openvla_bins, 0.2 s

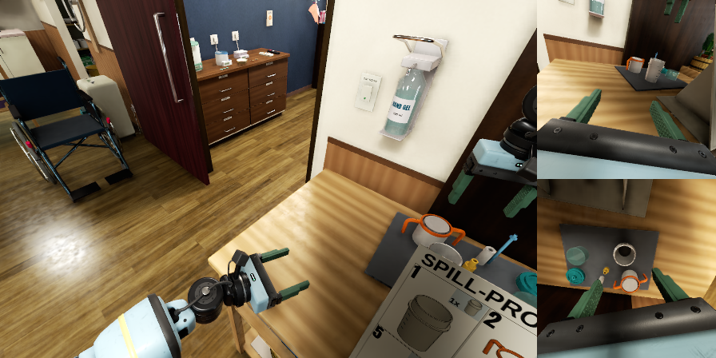R 418 47 481, -1 78 63, -93 -24 28, 85. L 59 212 586, 90 -17 41, 43 59 -69, 84. Base. Camera 623, 0 -78 -63

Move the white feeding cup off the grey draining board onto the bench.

128 128 128 128 128 128 197 131 132 133 124 127 120 195 128 128 128
